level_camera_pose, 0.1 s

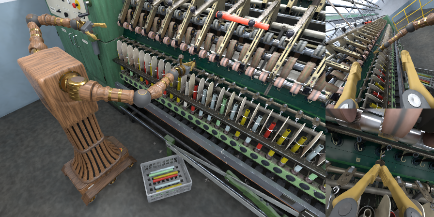R 193 637 1086, 68 9 73, 73 0 -68, 0. L -421 446 1189, 89 7 -46, -45 34 -83, 100. Camera 1683, -1 70 72, 100 2 0
R548659521568509573573500432000 L395611547589507454455534417100

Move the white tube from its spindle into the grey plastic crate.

R541662513567509574574500433026 L395611547589507455455534417100
